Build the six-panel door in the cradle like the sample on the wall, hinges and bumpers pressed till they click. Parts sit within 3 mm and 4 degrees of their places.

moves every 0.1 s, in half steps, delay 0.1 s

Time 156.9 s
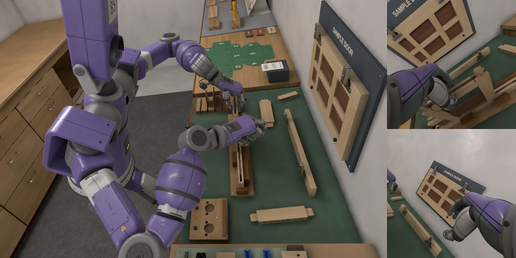C542 R520647391545585526579448532038t515520624i524573626m506573625r490540566e448642306 L512674461500600499400500508015t514466624i523437625m506437625r490457556e451627531

L498564501e499514498
L500558500
L500542500
L500530500
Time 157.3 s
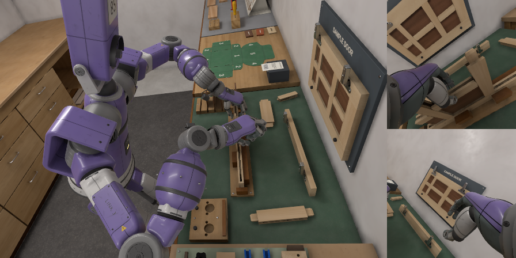C542 R520646391545585526579448532038t515520624i524573626m506573625r490540566e448642306 L512686461500600499400500508015t514466624i523437625m506437625r490457556e451629530

L499514498
hold
hold
Lt503478492i499511497m499512495
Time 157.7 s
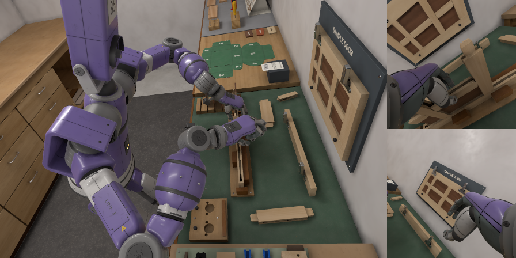C542 R520647391545585526579448532038t515520624i524573626m506573625r490540566e448642306 L512690461500600499400500508015t514466624i523437625m506437625r490457556e451631530

hold
L500502500500500500500
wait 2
R499500493498500504500 Lt502483494i499508497m500509496
R497500481498500507500 Lt501494498i500503499m500503499
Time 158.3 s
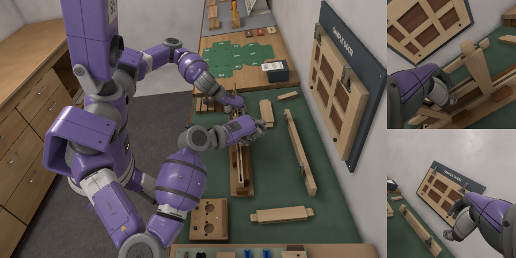C542 R520647391545586526579449533038t515520624i524573626m506573625r490540566e448642306 L512690461500600499400501508015t514466624i523437625m505437625r490457556e451631530

R494500468495500510500 Lt500501500i500499500m500499500
R492498460492500512500 Lt500501500i500498500
R492498457492502512500 Lt500501500i500498500m500498500
R494500460494502511500 L500498500t500502500i500498500m500498500
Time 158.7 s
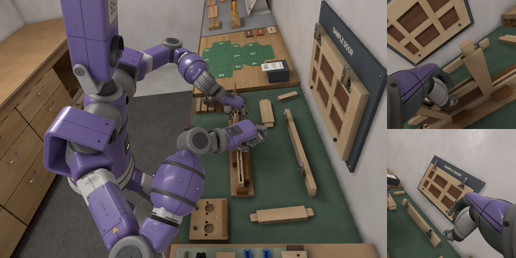C542 R518647383537590521584457534038t515520624i524573626m506573625r490540566e444637301 L512690461500600499400500508019t514469624i524435625m505435625r490457556e451631530

R494500468495500510500 L500482500t500507500i500495500m500494500r500501502
R495500478497500508500 L504462502t501512500i500489500m500489500r500501505
R499500490 L521442503503496503500t501516500i500485500m501485500r500503506
L545432503505490509500t501517500i500482500m501483500r500502506
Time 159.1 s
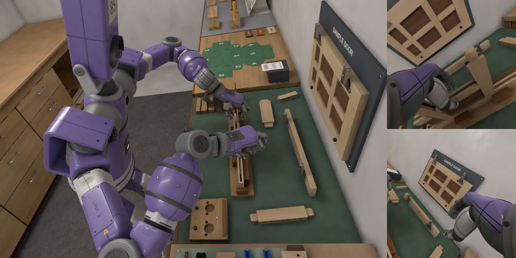C542 R517647378532593519586463535038t515520624i524573626m506573625r490540566e442634299 L514682462500600500400500506041t514480624i524424625m506424625r490459560e452628530

L576442514505486512500t501518500i500482500m501483500r500501505
L597462530503484513500t500515500i500487500m500487500r500500504e552484468
L603492549502486509500t500509500i500494500m500493500
L593524562503490503500
